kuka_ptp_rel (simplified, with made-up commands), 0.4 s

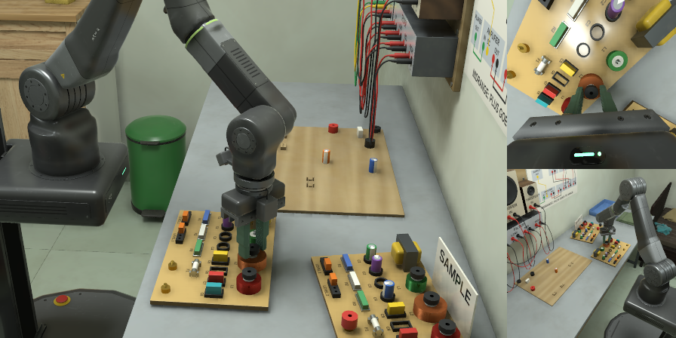R joints 28 49 81 0 50 -164, 499 -310 50, -1 0 -100, 69 72 0, 31. Torso joints 405. Base. Camera 565 -1333 735, -6 89 -46, 100 7 1

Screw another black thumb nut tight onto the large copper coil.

PTP_REL {A1 0.05, A2 -0.06, A3 0.11, A4 0.15, A5 -0.12, A6 2.82}
GRIP(20.5)
